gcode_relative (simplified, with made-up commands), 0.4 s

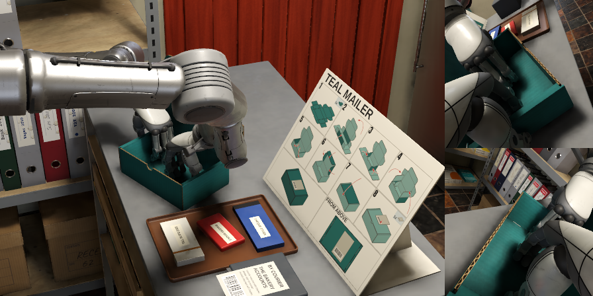R 619 -94 879, 0 0 -100, -4 100 0, 48, tips 13 19 134, 25 84 135, 6 83 135, -11 83 132. L 627 44 886, 1 13 -99, -7 99 13, 22, tips 16 -34 133, 25 -72 135, 7 -72 135, -11 -71 132. Base. Camera -217 -1164 1864, 56 62 -55, 74 -67 0

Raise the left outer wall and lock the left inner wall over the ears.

T1 G91 G1 X0.0 Y0.0 Z0.0 A0.0 B0.0 C0.0 S56.4
T1 M100 (index) 0.1 -1.0 -0.9
T2 G91 G1 X1.2 Y7.1 Z2.7 A-8.2 B-0.3 C-0.2 S0.0
T2 M100 (thumb) -0.9 -4.3 -1.9
T2 M100 (index) -0.8 6.8 -2.1
T2 M100 (middle) -0.6 4.1 -1.3
T2 M100 (ring) 0.0 1.4 0.2
